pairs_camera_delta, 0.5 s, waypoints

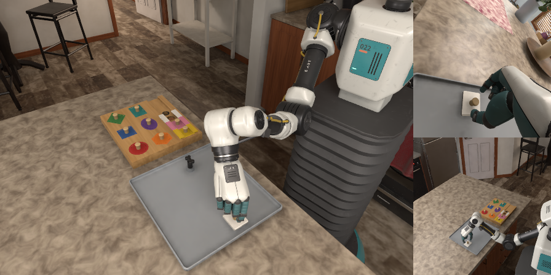R 75 181 737, 1 77 64, 20 63 -76, 24, tips 15 20 124, 15 73 126, 6 43 74, -10 40 66, -22 39 60. Base. Camera 662, -1 -77 -64

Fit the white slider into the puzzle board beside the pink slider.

position x=+0 y=+17 z=+14 grip=-13 thumb thumb_x=+0 thumb_y=+8 thumb_z=+0 index index_x=+0 index_y=-10 index_z=-1 middle middle_x=+0 middle_y=+0 middle_z=-1 ring ring_x=+0 ring_y=+0 ring_z=+0 little little_x=+0 little_y=+0 little_z=+0 | base forward=+0 left=+0 turn_left=+0.0
